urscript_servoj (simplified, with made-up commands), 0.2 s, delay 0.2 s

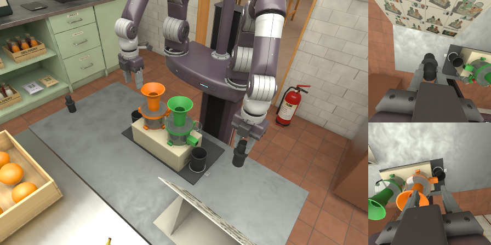R joints -10 -4 38 103 1 44 5, 369 -134 346, -2 1 -100, 7 -100 -1, 56. L joints 35 4 33 101 0 42 -31, 343 386 339, 1 1 -100, 6 -100 -1, 30. Torso joints 830. Base. Camera 859 563 903, -56 -47 -68, -67 74 4
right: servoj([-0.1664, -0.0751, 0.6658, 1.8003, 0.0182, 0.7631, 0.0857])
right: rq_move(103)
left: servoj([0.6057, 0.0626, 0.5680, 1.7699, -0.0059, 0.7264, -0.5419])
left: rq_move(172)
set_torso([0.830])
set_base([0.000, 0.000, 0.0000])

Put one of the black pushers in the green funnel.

right: servoj([0.1291, 0.0145, 0.6387, 1.7109, -0.0004, 0.7854, -0.1963])
left: servoj([0.3828, -0.1588, 0.4981, 1.9136, 0.0022, 0.8849, -0.3253])
left: rq_move(199)
set_base([0.000, 0.000, 0.0001])
